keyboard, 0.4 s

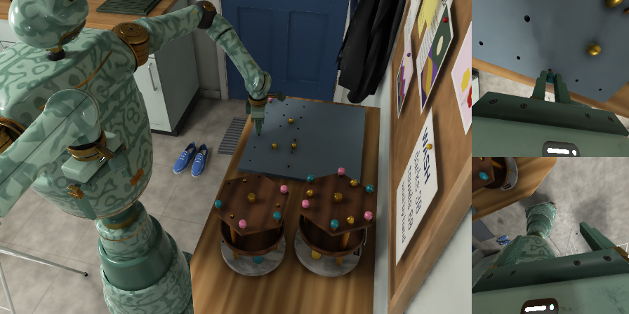R -291 597 503, 0 100 0, -41 0 -91, 110. L 38 961 1099, 1 100 0, -10 0 -99, 16. Base. Camera 1016, -4 71 70, 100 5 0

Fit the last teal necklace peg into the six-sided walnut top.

L> r48 s53 e3 x16
